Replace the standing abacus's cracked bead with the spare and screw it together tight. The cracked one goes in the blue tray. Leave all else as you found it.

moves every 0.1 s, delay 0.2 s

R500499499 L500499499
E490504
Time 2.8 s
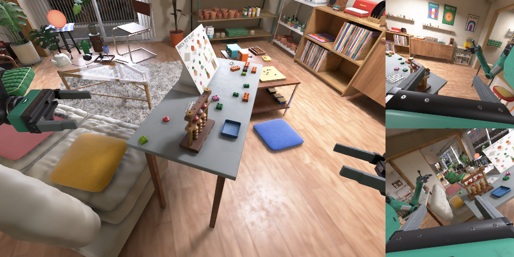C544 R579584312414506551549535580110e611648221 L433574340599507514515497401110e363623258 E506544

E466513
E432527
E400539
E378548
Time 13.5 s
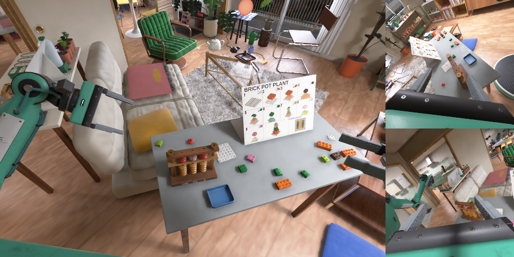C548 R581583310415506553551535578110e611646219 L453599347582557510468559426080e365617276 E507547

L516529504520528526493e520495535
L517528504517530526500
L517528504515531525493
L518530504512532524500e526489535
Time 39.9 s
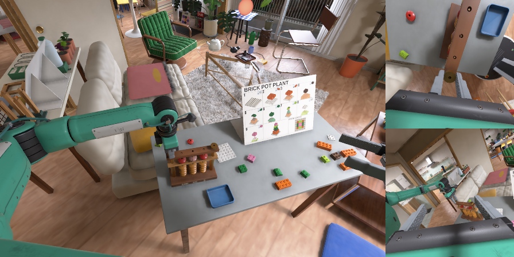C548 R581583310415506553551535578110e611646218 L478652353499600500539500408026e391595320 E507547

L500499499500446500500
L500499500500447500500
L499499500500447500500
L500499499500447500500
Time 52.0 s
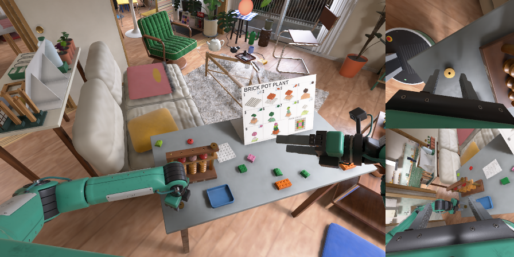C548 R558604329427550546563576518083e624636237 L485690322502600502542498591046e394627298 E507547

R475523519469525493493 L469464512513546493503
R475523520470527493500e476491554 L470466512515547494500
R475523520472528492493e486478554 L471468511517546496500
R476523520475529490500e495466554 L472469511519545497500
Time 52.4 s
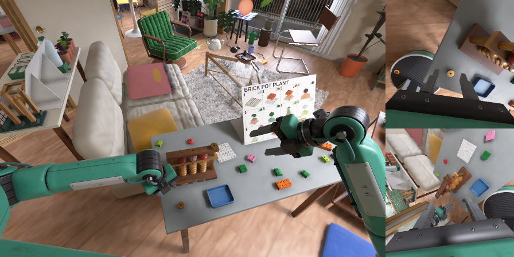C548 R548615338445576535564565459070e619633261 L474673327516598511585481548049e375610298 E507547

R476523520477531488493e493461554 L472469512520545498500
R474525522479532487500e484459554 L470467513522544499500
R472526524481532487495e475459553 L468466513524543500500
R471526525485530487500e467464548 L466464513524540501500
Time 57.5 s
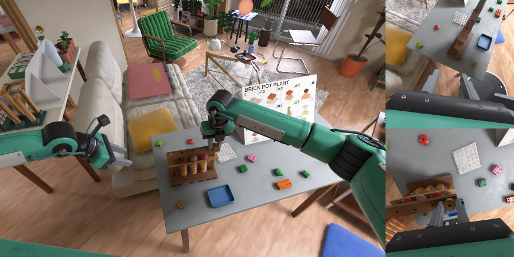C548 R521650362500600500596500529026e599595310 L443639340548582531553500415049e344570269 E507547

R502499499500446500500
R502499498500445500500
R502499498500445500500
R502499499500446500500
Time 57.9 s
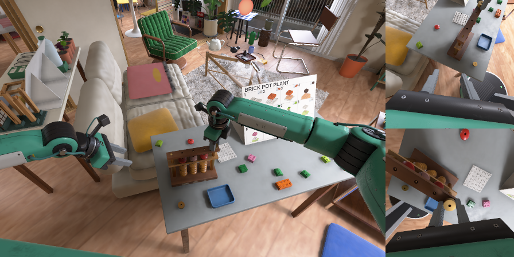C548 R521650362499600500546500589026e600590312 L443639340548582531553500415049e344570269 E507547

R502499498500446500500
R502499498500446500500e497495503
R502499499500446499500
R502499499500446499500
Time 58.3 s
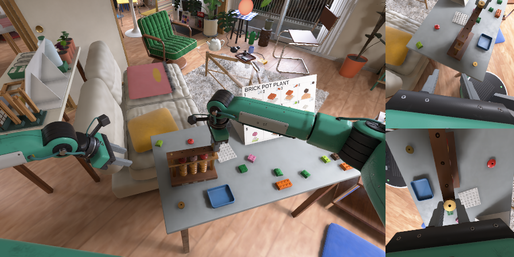C548 R521650362499600500468499595026e601586313 L443639340548582531553500415049e344570269 E507547

R502499498500446500500
R502499498500446500500
R502499498500446500500
R502499499500446500500
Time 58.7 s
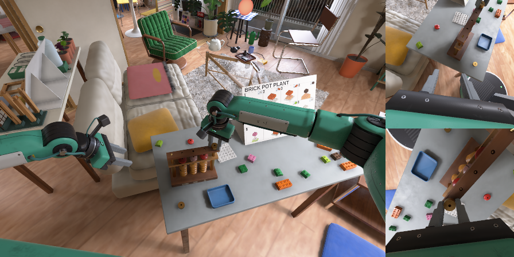C548 R521651362499600500409499542026e601583314 L443639340548582531553500415049e344570269 E507547

R502499498500450500500
R502499498500469500500
R502499499500488500500
hold
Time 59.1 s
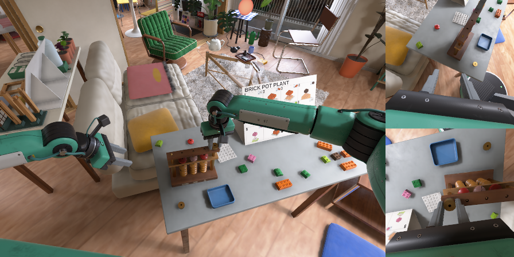C548 R521650362499600500406499466026e601580314 L443639340548582531553500415049e344570269 E507547

hold
R502499498500500500513
hold
hold
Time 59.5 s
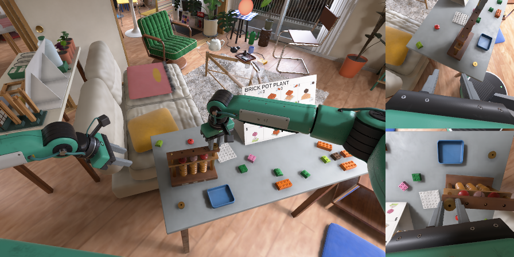C548 R521650362499600500410499456026e600580315 L443639340548582531553500415049e344570269 E507547

hold
R500499499500504500500
R500499499500523500500
R501499499500542500500
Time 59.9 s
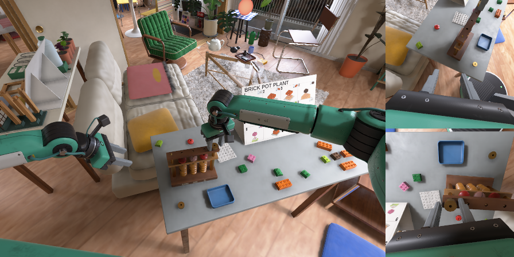C548 R521650362499600500410499456039e600580315 L442639340548582531553500415049e344570269 E507547

R501499499500551500500
R501499499500553500500
R501499499500554500500
R501500499500554500500
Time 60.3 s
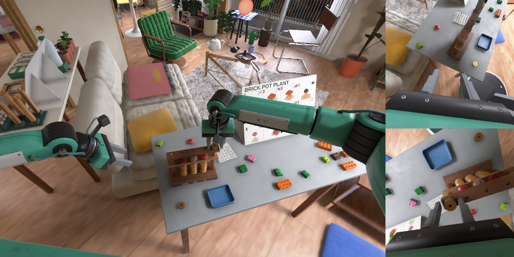C548 R521650362499600500400499507039e600582314 L442639340548582531553500415049e344570269 E507547

R501500499501553500500
R501499499501553500500
R501499498500553500500
R501499498500554500500
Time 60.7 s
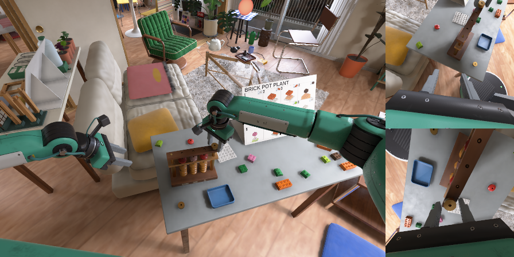C548 R521650362499600500437499577039e600585313 L442639340548582531553500415049e344570269 E507547

R500499499500553500500
R500499499500553500500
R501499499500553500500
R501499499501553500500e497514496
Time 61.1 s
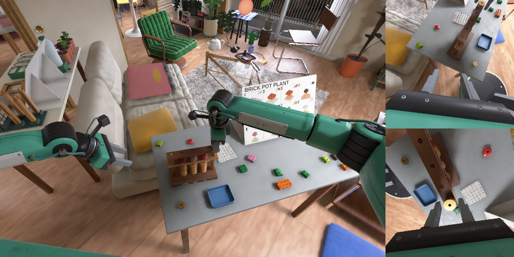C548 R521650362499600500512500599039e600588312 L442639340548582531553500415049e344570269 E507547

R501500498500553500500
R500500498500554500500
R501499499500553500500
R501499499500553500500
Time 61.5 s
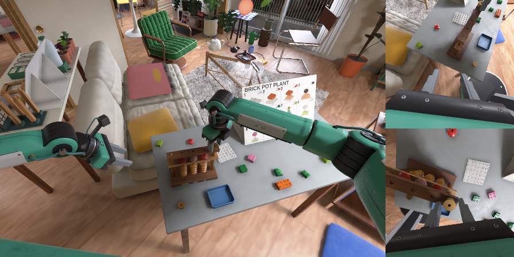C548 R521651362499600500580501560039e599594311 L442639340548582531553500415049e344570269 E507547

R501499499500554500500
R500499499501554499500
R500499498500553499500
R501499499500553500500
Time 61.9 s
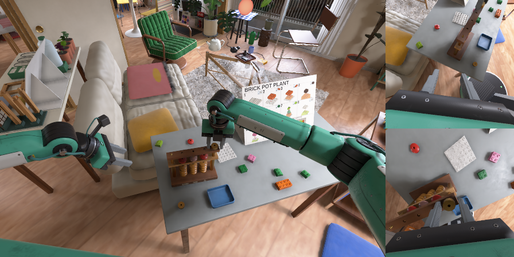C548 R521650362499600500599501484039e598599309 L442639340548582531553500415049e344570269 E507547

R501500499500553500500
R501500499500553500500
R501499499500553500500
R501499499500550500500
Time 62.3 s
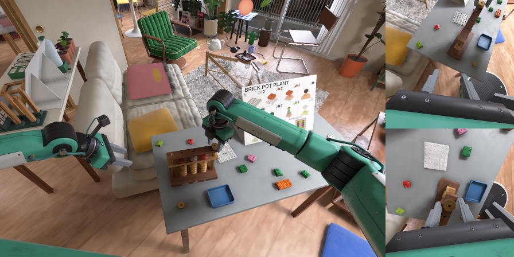C548 R521650362499600500557500418039e596604307 L442639340548582531553500415049e344570269 E507547

R501499498500531500500
R501499499
hold
R501499499500500500461
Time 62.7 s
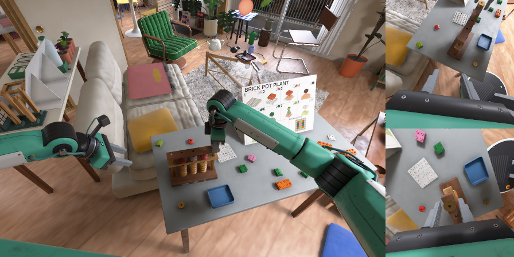C548 R521650362499600500494500400039e594609305 L442639340548582531553500415049e344570269 E507547

hold
hold
hold
R500499498500496500500
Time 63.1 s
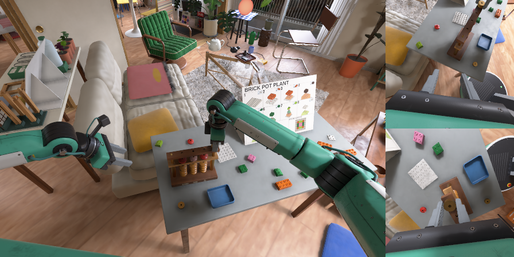C548 R521650362499600500492500400027e594609305 L442639340548582531553500415049e344570269 E507547

R500499498500478500500
R500499498500458500500
R501499498500448500500
R501499498500445500500
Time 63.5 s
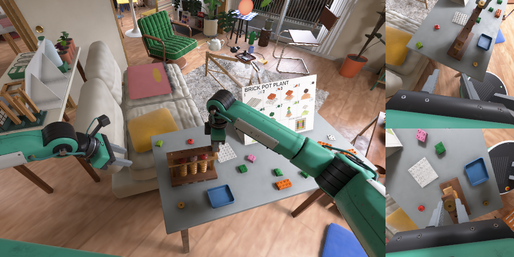C548 R521650362499600500506500400026e594608305 L442639340548582531553500415049e344570269 E507547

R501499498500446500500
R501499498500446500500
R501499498500446500500
R501499498500446500500
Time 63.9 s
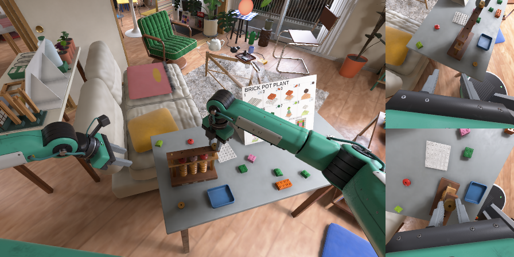C548 R521650362500600500575500434026e597602308 L442639340548582531553500415049e344570269 E507547

R501499498500446500500
R501499498500446500500
R501499498500446500500
R502499498500447500500e500493503
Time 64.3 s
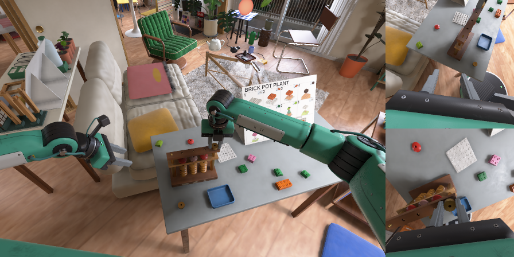C548 R521650362500600500600500508026e599596310 L442639340548582531553500415049e344570269 E507547

R502499498500447500500
R502499498500446500500
R502499499499445500500
R502499499499446500500
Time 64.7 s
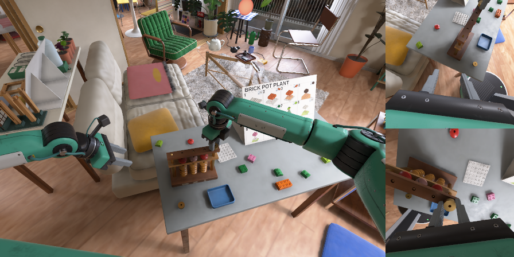C548 R521650362500600501563500577026e600592311 L443639340548582531553500415049e344570269 E507547

R502499499500447500500
R502499499500446500500
R502499499500446500500
R502499499500447500500
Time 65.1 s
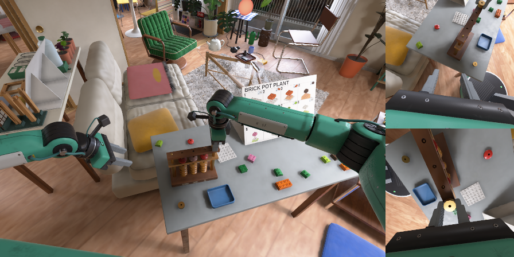C548 R520650362499600500488500599026e600588313 L443639340548582531553500415049e344570269 E507547

R502499499500446500500
R502499500500446500500
R502499500500446500500
R502499500500446500500
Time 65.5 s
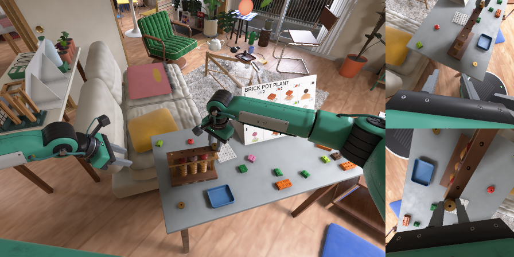C548 R520650362499600500420499560026e600584314 L443639340548582531553500415049e344570269 E507547

R502499500500446500500
R502499500500450500500
R501499500501469500500
R501499500501489500500
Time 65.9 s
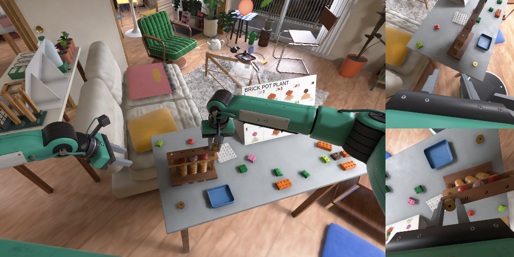C548 R521650362499600500401499483026e600580315 L442639340548582531553500415049e344570270 E507547

hold
hold
R501499500500500500513
hold
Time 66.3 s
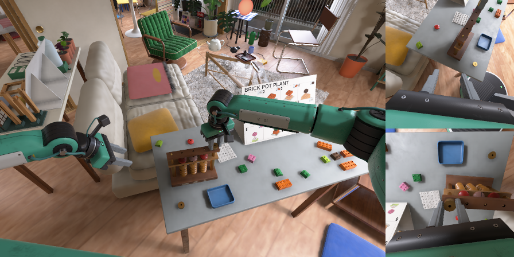C548 R521650362499600500410499457026e600579315 L442639340548582531553500415049e344570269 E507547

hold
hold
R501499498501512500500
R501499498501533500500
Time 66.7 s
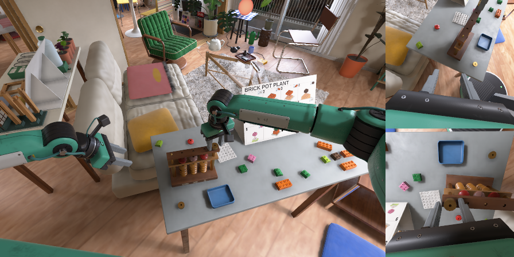C548 R521650362499600500410499457039e600579315 L442639340548582531553500415049e344570269 E507547

R501499498500548500500
R501500499500553500500
R501500499500553500500
R500499499500554500500
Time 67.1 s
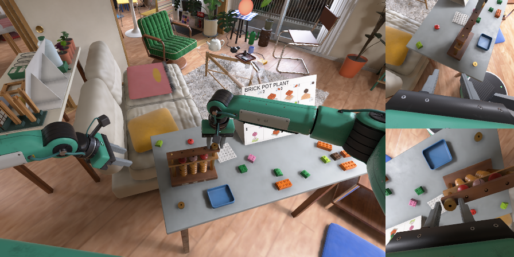C548 R521650362500600500400500508039e600581314 L442639340548582531553500415049e344570269 E507547

R501499499500553500500
R501499499500553500500
R501499499501553500500
R501499498501553500500
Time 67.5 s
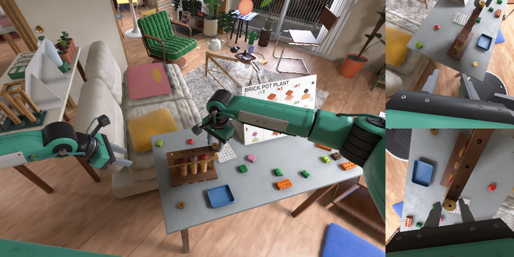C548 R521650362500600500437500577039e600584314 L442639340548582531553500415049e344570269 E507547

R501499499500553500500
R500499499500554500500e497513497
R500499499501553500500
R501500499501553500500
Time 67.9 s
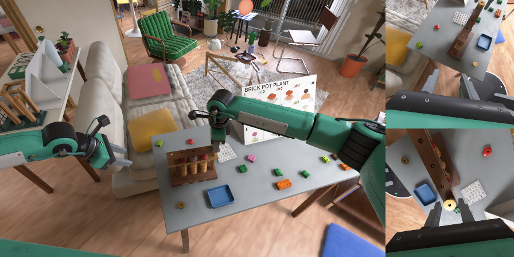C548 R521650362500600500512500599039e600587313 L442639340548582531553500415049e344570269 E507547

R501499499500553500500
R501500498500553500500
R501499498500553500500
R501499499500553500500
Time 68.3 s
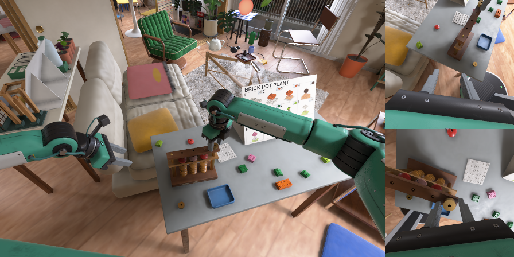C548 R521650362500600500580500560039e599592311 L442639340548582531553500415049e344570269 E507547

R500499499501554500500
R500499499501554500500
R501499499500553500500
R501500499500553500500
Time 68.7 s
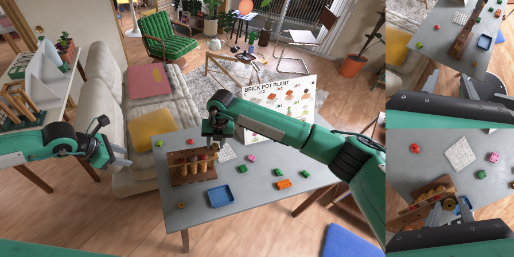C548 R521650362499600500599501484039e599597309 L442639340548582531553500415049e344570269 E507547

R501500498500553500500
R501499498500553500500
R501499499500553500500
R500499499500553500500
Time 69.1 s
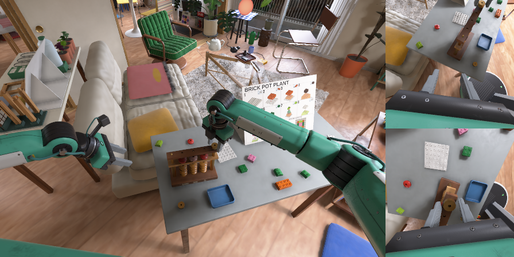C548 R521650362499600500557501418039e597603307 L442639340548582531553500415049e344570269 E507547

R500499499500541500500
R501500498500520500500
R502499499
hold
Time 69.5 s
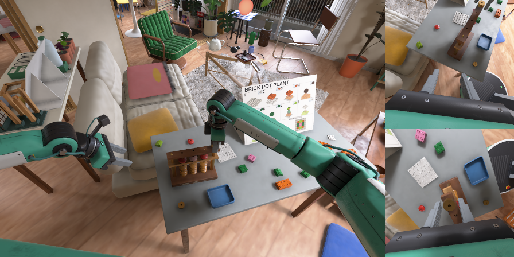C548 R521650362499600500494500400039e595608305 L442639340548582531553500415049e344570269 E507547

R501499499500500500461
hold
hold
hold
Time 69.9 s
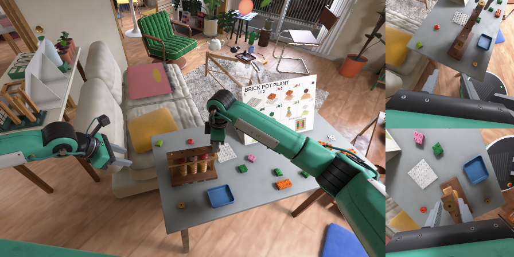C548 R521650362499600500492500400028e595609305 L442639340548582531553500415049e344570269 E507547

R500499499500487500500
R500499499500466500500
R500499499500452500500
R500499498500447500500
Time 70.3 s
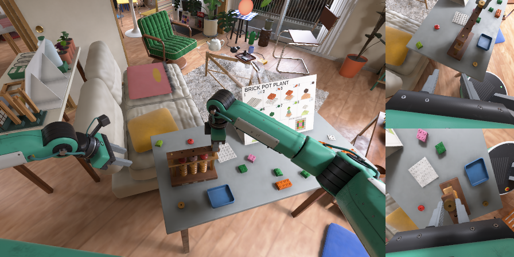C548 R521650362499600500507500400026e595608306 L442639340548582531553500415049e344570269 E507547

R501499498500446500500
R501499498500447500500
R501499498500447500500
R501499498500446500500
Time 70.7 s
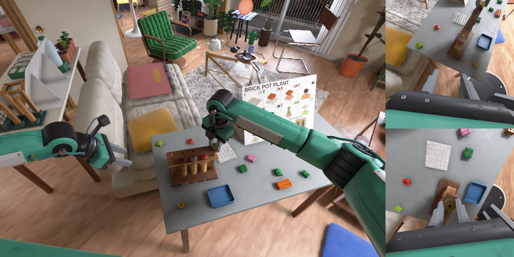C548 R521650362500600500575500434026e597602308 L442639340548582531553500415049e344570269 E507547

R501499498500447500500
R501499498500447500500e501492503
R501499498500447500500
R501499498500447500500
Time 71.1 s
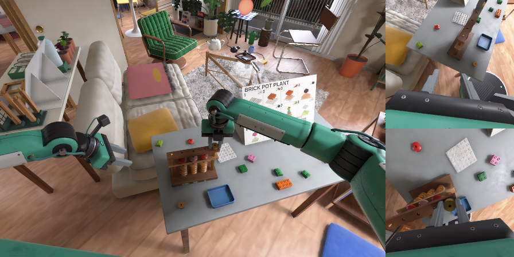C548 R521650362500600500600500509026e599596310 L442639340548582531553500415049e344570269 E507547

R501499498500447500500
R501499498500446500500
R502499499500446500500
R502499499500446500500
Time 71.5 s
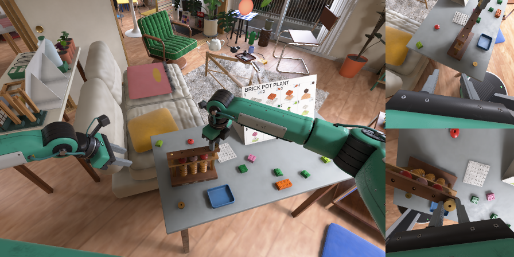C548 R521650362499600501563500578026e600592311 L442639340548582531553500415049e344570269 E507547

R502499499500447500500
R502499499500447500500
R502499499500447500500
R502499499500447500500
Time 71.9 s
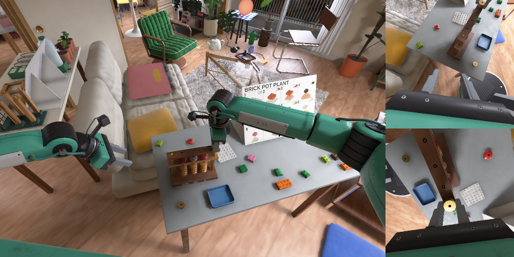C548 R521650362499600500486500599026e600587313 L443639340548582531553500415049e344570269 E507547

R502499499500446500500
R502499499500447500500
R502499499500447500500
R502499499500447500500
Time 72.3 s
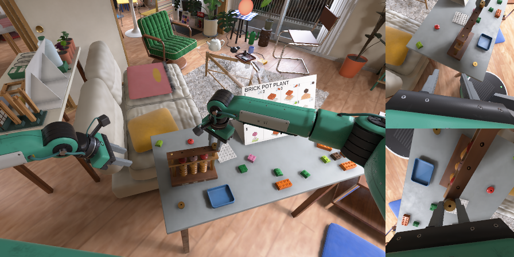C548 R521650362499600500419499559026e601583314 L443639340548582531553500415049e344570269 E507547

R502499500500446500500
R501499500500447500500
R501499500501459500500
R501499499501480500500
